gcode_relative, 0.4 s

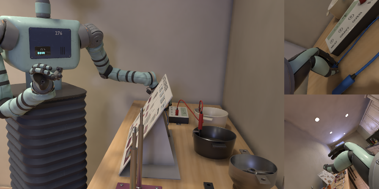R 491 -177 317, 97 21 14, 11 -85 52, 26, tips 13 20 104, 18 59 106, 4 59 105. L 221 601 13, -7 10 -99, -68 -73 -2, 10, tips 12 -26 105, 18 -49 105, 3 -48 106. Base. Camera 1208 -490 438, -72 66 -23, 67 74 4

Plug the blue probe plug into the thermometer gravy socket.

T1 G91 G1 X0.0 Y0.0 Z0.0 A0.0 B0.0 C0.0 S26.4
T2 G91 G1 X1.6 Y0.2 Z6.9 A-0.9 B-1.2 C0.0 S0.0
